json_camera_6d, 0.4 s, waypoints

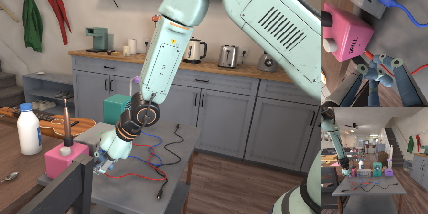R -190 183 709, -59 72 37, 74 66 -9, 12, tips 0 28 102, 7 0 144, -7 0 144. Base. Camera 471, 6 -94 -34
{"arm": {"position": [-0.190, 0.183, 0.709], "rotation": [0.309, -0.218, 0.926, 0.742, 0.664, -0.091], "gripper": 0.012, "thumb": [0.000, 0.028, 0.102], "index": [0.007, 0.000, 0.144], "middle": [-0.007, 0.000, 0.144]}, "base": [0.000, 0.000, 0.000]}

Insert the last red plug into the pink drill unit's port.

{"arm": {"position": [-0.198, 0.181, 0.713], "rotation": [0.309, -0.219, 0.926, 0.742, 0.665, -0.091], "gripper": 0.012, "thumb": [0.000, 0.028, 0.102], "index": [-0.006, -0.001, 0.136], "middle": [0.006, -0.002, 0.136]}, "base": [0.000, 0.000, 0.000]}
